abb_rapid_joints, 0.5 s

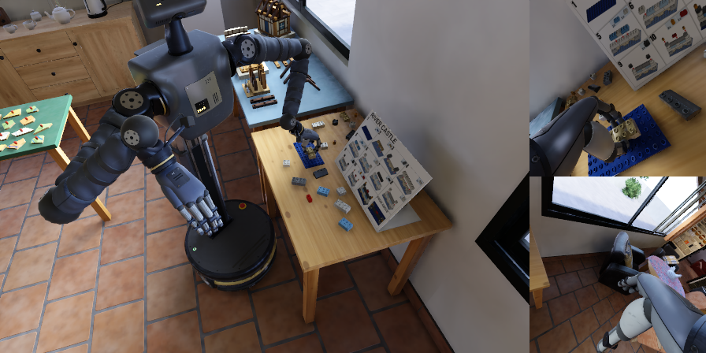R joints 63 68 -30 123 72 -98 43, 469 -318 499, 0 0 -100, 100 0 0, 96, tips 15 -12 123, 21 106 124, 4 106 125, -13 107 122, -28 104 102. L joints 23 72 -91 117 -1 -76 142, 272 410 44, 1 1 -100, -54 -84 -1, 27, tips 15 -23 124, 24 -65 126, 7 -66 125, -10 -42 56, -22 -41 51. Torso joints 785. Base. Camera 911 -512 1075, -50 47 -73, 74 66 -8
T_ROB_R: MoveAbsJ [62.6,67.8,-30.3,123.3,71.6,-98.4,42.5], vmax, fine, tool0;
T_ROB_R: g_MoveTo 96.0;
T_ROB_R: Set_thumb [14.9,-12.0,123.1];
T_ROB_R: Set_index [21.1,105.7,124.2];
T_ROB_R: Set_middle [3.9,106.3,125.3];
T_ROB_R: Set_ring [-12.5,106.7,121.6];
T_ROB_R: Set_little [-28.1,104.4,102.2];
T_ROB_L: MoveAbsJ [22.9,72.4,-91.4,117.4,-1.1,-75.9,142.0], vmax, fine, tool0;
T_ROB_L: g_MoveTo 26.8;
T_ROB_L: Set_thumb [15.3,-23.5,124.2];
T_ROB_L: Set_index [23.9,-65.0,125.7];
T_ROB_L: Set_middle [6.5,-65.5,125.3];
T_ROB_L: Set_ring [-10.5,-42.1,56.2];
T_ROB_L: Set_little [-21.9,-41.3,50.8];
Set_torso [784.8];
Set_base [0.0,0.0,0.0];

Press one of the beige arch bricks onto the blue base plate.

T_ROB_R: MoveAbsJ [62.6,67.7,-30.4,123.3,71.6,-98.5,42.5], vmax, fine, tool0;
T_ROB_L: MoveAbsJ [22.1,70.5,-91.3,114.7,-1.9,-75.5,143.3], vmax, fine, tool0;
T_ROB_L: g_MoveTo 11.8;
T_ROB_L: Set_thumb [16.2,-38.2,120.3];
T_ROB_L: Set_index [22.7,-56.4,123.5];
T_ROB_L: Set_middle [6.2,-59.1,123.2];
T_ROB_L: Set_ring [-10.7,-42.3,56.0];
T_ROB_L: Set_little [-21.5,-41.3,50.8];
